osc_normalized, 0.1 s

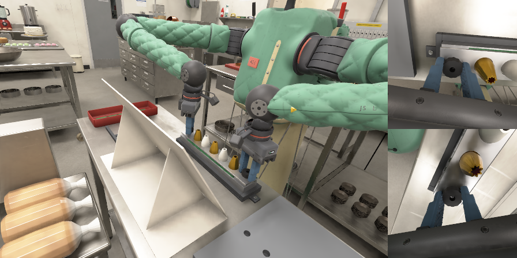R 515 30 907, 0 0 -100, 71 70 0, 28. L 501 320 905, 0 0 -100, -10 -100 0, 29. Camera 888 602 1273, -50 -73 -47, -84 53 7

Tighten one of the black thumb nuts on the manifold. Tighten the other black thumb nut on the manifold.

[0.000, 0.001, 0.000, 0.000, 0.000, 0.000, 0.57, -0.001, 0.001, 0.000, 0.000, 0.000, 0.000, 0.58]
